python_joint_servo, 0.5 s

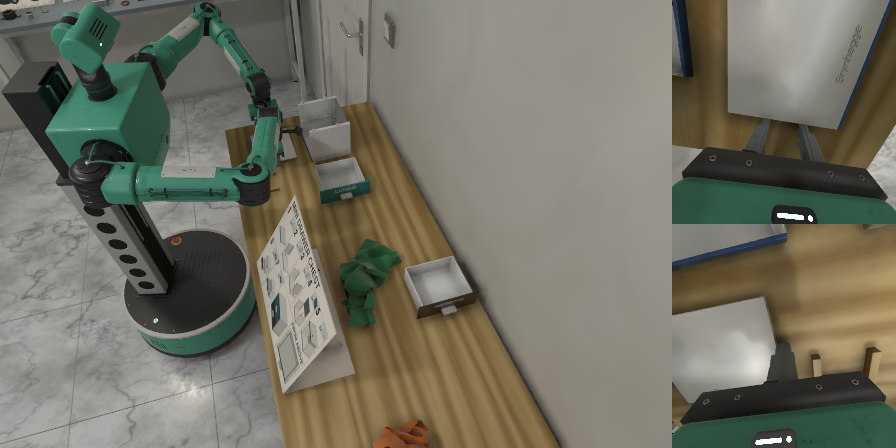R joints 83 0 -99 90 -97 80 -104, 481 142 14, -1 2 -100, 26 -97 -2, 0. L joints 92 71 -112 127 79 -73 -17, 427 334 15, 0 -2 -100, -96 -27 0, 40. Torso joints 574. Base. Camera 718 -1082 1148, -2 63 -78, 100 -2 -4
right.servo_j([1.447, -0.001, -1.720, 1.570, -1.692, 1.400, -1.812])
right.gripper.move(0.000)
left.servo_j([1.613, 1.247, -1.958, 2.220, 1.372, -1.269, -0.300])
left.gripper.move(0.040)
torso.move(0.574)
base.move(0.000, 0.000, 0.000)

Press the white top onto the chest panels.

right.servo_j([1.455, -0.007, -1.697, 1.578, -1.676, 1.394, -1.809])
left.servo_j([1.627, 1.250, -1.935, 2.233, 1.404, -1.267, -0.307])
